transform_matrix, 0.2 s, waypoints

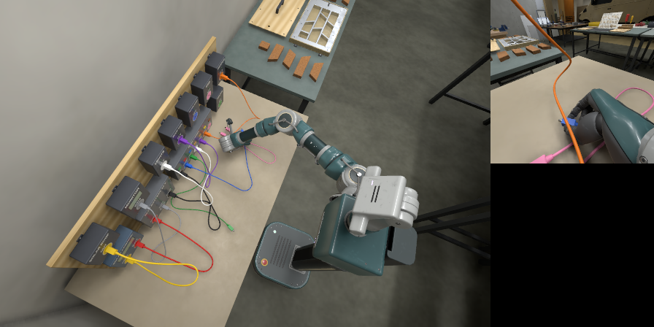R 554 -423 15, 31 -55 -78, -87 -49 0, 1, tips 15 35 124, 16 57 125, 6 44 71, -10 40 63, -21 40 56. Base. Camera 378 265 1211, 7 -40 -91, -93 -37 9
matrix: 0.381 -0.870 0.314 0.554 -0.676 -0.493 -0.547 -0.423 0.631 -0.004 -0.776 0.015; gripper: 0.001; thumb: 0.015 0.035 0.124; index: 0.016 0.057 0.125; middle: 0.006 0.044 0.071; ring: -0.010 0.040 0.063; little: -0.021 0.040 0.056
base: 0.000 0.000 0.000

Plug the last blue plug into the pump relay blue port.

matrix: 0.381 -0.870 0.314 0.554 -0.676 -0.494 -0.547 -0.423 0.631 -0.004 -0.776 0.015; gripper: 0.000; thumb: 0.019 0.069 0.107; index: 0.023 0.024 0.107; middle: 0.006 0.044 0.068; ring: -0.010 0.040 0.061; little: -0.021 0.040 0.054
